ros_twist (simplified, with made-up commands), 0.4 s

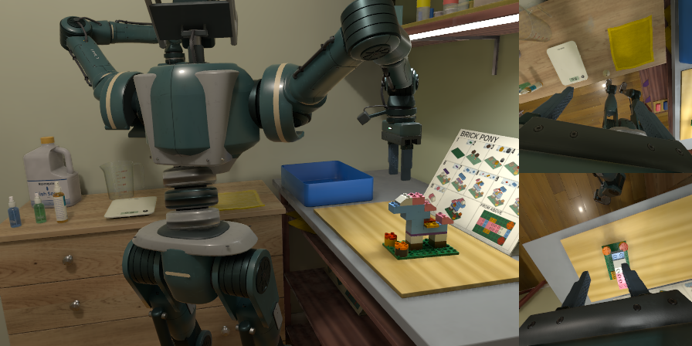R 120 -468 230, -1 -1 -100, 91 42 -1, 56. L 381 260 401, 0 0 -100, 0 -100 0, 110. Base. Camera -897 -471 465, 92 32 -23, 32 -95 -4

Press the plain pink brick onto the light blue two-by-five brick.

right_twist: {linear: {x: -0.039, y: 0.029, z: 0.002}, angular: {x: 0.00, y: 0.00, z: 0.00}}
right_gripper: {position: 0.056}
left_twist: {linear: {x: 0.000, y: 0.000, z: 0.000}, angular: {x: 0.00, y: 0.00, z: 0.00}}
left_gripper: {position: 0.110}
cmd_vel: {linear: {x: 0.000, y: 0.000}, angular: {z: 0.000}}
